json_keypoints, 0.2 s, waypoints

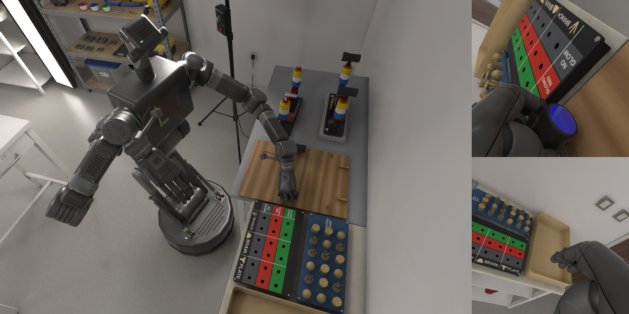R 382 -308 449, 0 0 -100, 100 0 0, 96, tips 15 -12 123, 21 106 124, 4 106 125, -13 107 122, -28 104 102. L 601 65 29, 27 8 -96, -30 95 0, 18, tips 15 -28 125, 24 -62 126, 7 -60 126, -10 -40 65, -21 -39 60. Base. Camera 791 -557 1126, -36 49 -79, 84 54 -5
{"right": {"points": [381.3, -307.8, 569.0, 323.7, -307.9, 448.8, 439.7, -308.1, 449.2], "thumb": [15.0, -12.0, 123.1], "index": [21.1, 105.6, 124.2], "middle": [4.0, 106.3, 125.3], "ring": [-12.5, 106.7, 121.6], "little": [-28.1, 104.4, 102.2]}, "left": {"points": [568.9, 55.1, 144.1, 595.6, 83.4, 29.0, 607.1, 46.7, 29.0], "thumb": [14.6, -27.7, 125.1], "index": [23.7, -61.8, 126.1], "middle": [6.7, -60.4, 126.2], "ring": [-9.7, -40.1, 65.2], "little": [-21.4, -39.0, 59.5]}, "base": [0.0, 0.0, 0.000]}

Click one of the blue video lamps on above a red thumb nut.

{"right": {"points": [381.5, -307.6, 569.0, 323.9, -307.7, 448.8, 439.9, -308.0, 449.2]}, "left": {"points": [568.9, 55.3, 143.4, 598.1, 74.8, 28.2, 604.0, 55.7, 28.2], "thumb": [16.6, -45.7, 119.1], "index": [22.7, -51.8, 122.1], "middle": [5.7, -53.4, 122.2], "ring": [-9.7, -40.1, 64.2], "little": [-21.4, -38.9, 58.5]}, "base": [0.0, 0.1, 0.000]}
